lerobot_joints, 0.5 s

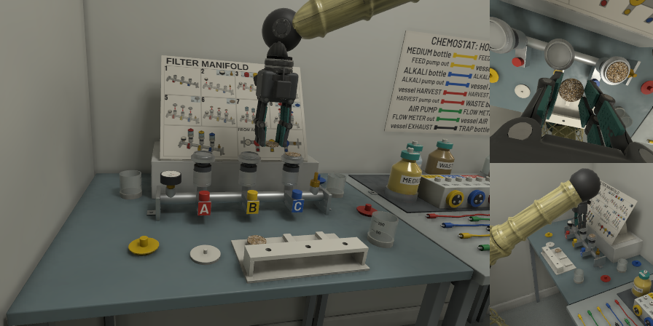R joints 127 30 45 98 121 66 -112, 775 -150 211, 0 0 -100, -35 -94 0, 38. Torso joints 615. Camera 215 298 362, 79 -54 -29, -54 -84 8
{"j1.pos": 127.2, "j2.pos": 30.1, "j3.pos": 45.4, "j4.pos": 97.6, "j5.pos": 121.5, "j6.pos": 65.8, "j7.pos": -111.9, "grip.pos": 34, "t1.pos": 614.5}

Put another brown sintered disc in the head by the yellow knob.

{"j1.pos": 122.5, "j2.pos": 25.8, "j3.pos": 46.6, "j4.pos": 88.9, "j5.pos": 122.3, "j6.pos": 66.1, "j7.pos": -114.9, "grip.pos": 31, "t1.pos": 614.9}
